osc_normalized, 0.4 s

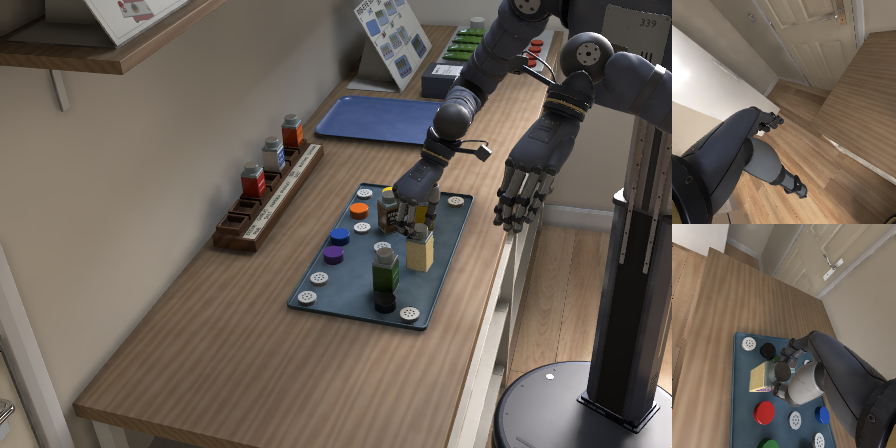R 424 -244 1010, 0 0 -100, 100 -9 0, 28, tips 15 26 123, 23 70 125, 7 70 124, -10 42 56, -22 41 51. L 565 84 1265, 0 0 -100, -100 0 0, 96, tips 15 12 123, 21 -106 124, 4 -106 125, -13 -107 122, -28 -104 102. Base. Camera 1422 618 1882, -56 -63 -54, -71 70 -7

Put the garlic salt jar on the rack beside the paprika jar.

[0.024, -0.036, 0.213, 0.000, 0.002, -0.070, 0.72, 0.000, 0.000, 0.000, 0.000, 0.000, 0.000, 0.000, 0.000, 0.000, 0.000, 0.000, 0.000, 0.000, 0.000, 0.000, 0.000, 0.000, 0.000, 0.000, 0.000, 0.000, -1.00, 0.000, 0.000, 0.000, 0.000, 0.000, 0.000, 0.000, 0.000, 0.000, 0.000, 0.000, 0.000, 0.000, 0.000, 0.000, 0.000, 0.000, 0.000]
